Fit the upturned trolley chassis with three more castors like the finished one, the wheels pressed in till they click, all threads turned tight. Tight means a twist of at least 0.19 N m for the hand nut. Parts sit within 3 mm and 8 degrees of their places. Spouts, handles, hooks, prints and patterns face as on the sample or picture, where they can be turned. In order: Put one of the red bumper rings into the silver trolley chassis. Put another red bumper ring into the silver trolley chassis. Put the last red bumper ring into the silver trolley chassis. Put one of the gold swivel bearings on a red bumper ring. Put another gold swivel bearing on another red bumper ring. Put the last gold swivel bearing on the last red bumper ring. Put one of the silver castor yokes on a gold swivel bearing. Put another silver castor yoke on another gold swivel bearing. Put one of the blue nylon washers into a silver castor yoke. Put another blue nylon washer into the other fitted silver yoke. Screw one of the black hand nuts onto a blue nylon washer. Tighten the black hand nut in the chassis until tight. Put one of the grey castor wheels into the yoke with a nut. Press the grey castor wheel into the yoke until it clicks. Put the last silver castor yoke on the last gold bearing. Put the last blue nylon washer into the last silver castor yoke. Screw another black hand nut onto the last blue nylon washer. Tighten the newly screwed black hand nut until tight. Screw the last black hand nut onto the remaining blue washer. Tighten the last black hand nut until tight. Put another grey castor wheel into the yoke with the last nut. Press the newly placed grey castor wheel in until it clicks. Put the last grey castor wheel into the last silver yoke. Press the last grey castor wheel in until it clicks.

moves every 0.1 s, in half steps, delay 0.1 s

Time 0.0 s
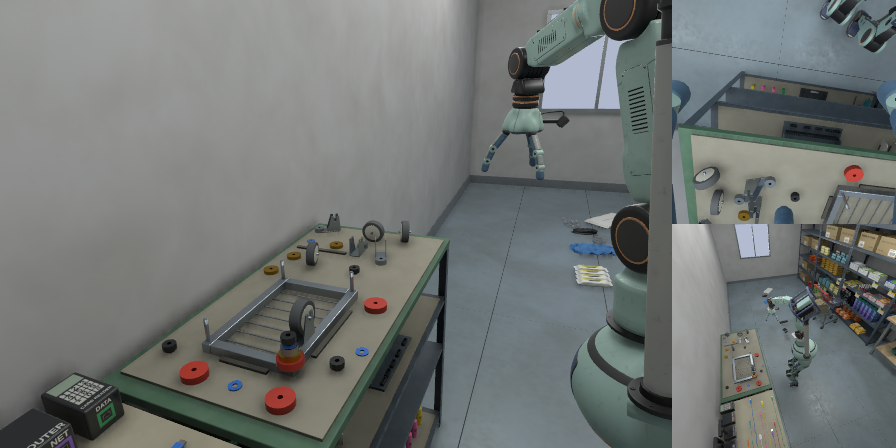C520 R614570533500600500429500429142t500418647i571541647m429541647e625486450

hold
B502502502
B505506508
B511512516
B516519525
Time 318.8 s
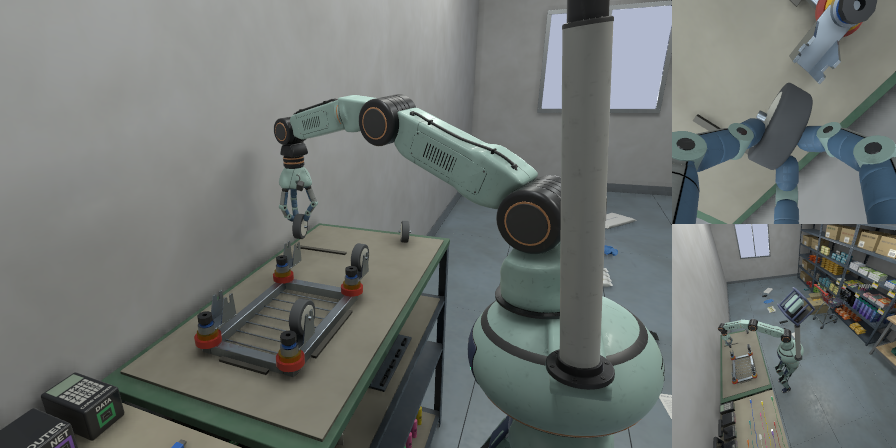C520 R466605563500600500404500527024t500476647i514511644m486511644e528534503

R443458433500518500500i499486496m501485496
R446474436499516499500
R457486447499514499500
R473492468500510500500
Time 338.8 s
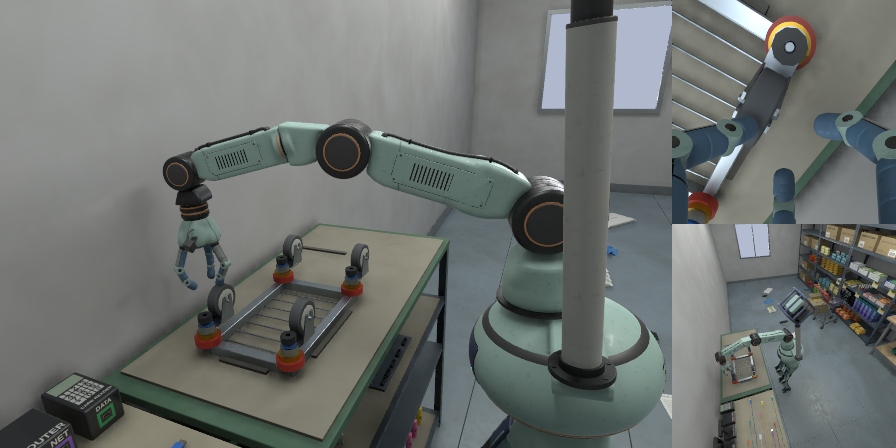C520 R422614480504600497409505541049t500469646i529517646m471517647e503541463

R494492503t500490504
R500474500
R506450497t500497500
R522426491501500504500t500505497
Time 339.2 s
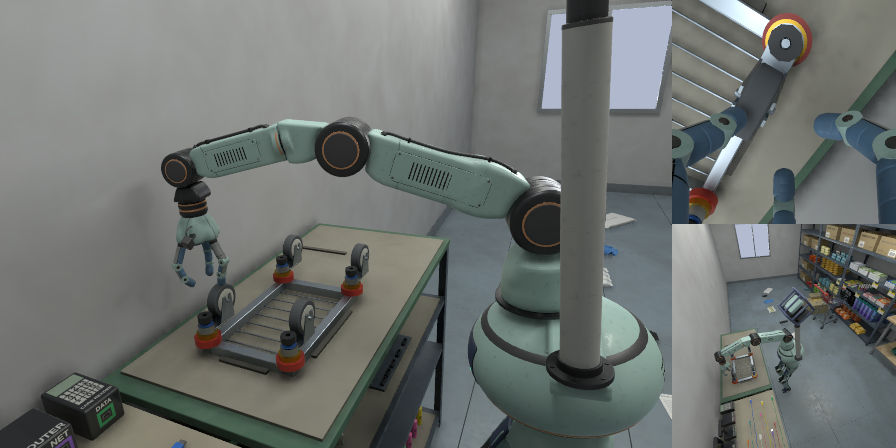C520 R421611481503600498409504541056t500459650i529517646m471517647e504539463

R535414484503500503500t500507496
R536424483503500503500
R529446487t500503499
R516472494
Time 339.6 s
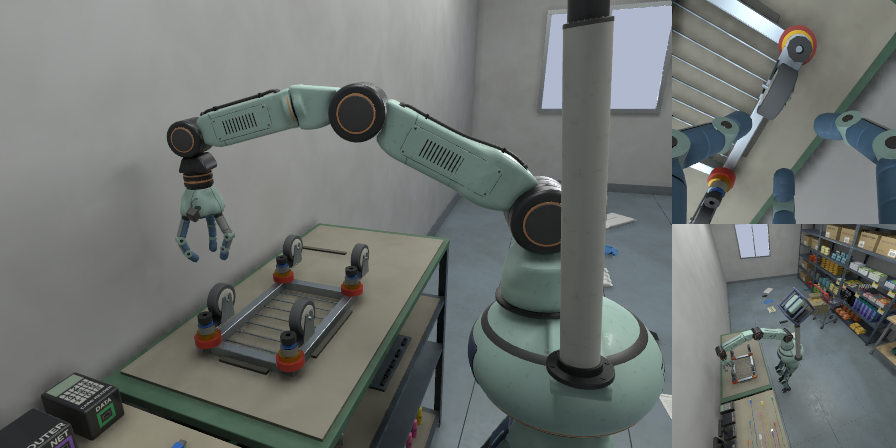C520 R427595478500600500409500541052t500465647i529517646m471517647e511522460

hold
hold
hold
hold
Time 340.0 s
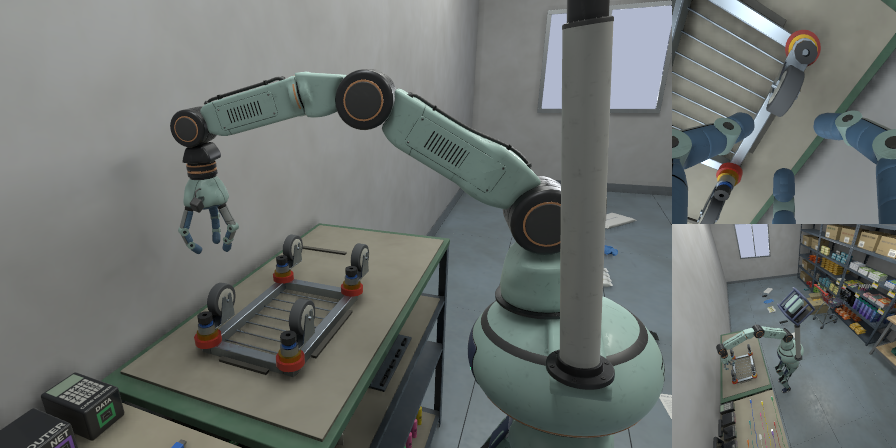C520 R429591477500600500409500541051t500466647i529517646m471517647e513518460

hold
hold
hold
hold
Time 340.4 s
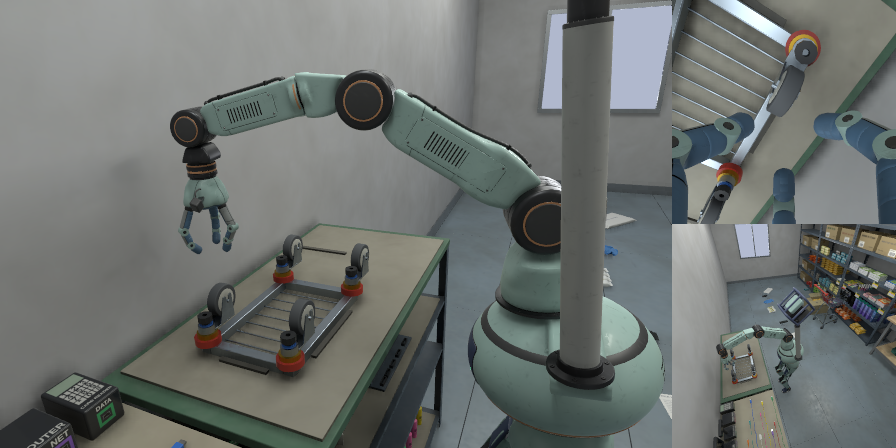C520 R429591477500600500409500541051t500466647i529517646m471517647e513519460

hold
hold
hold
hold
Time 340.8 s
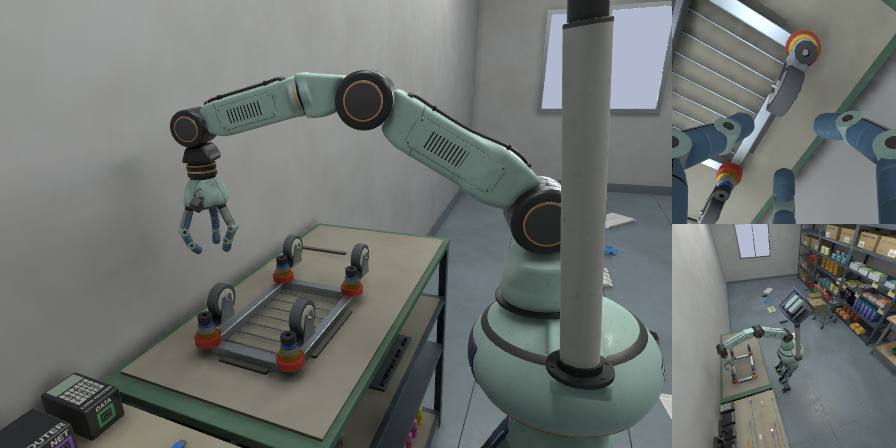C520 R429591477500600500409500541051t500466647i529517646m471517647e513519460

done
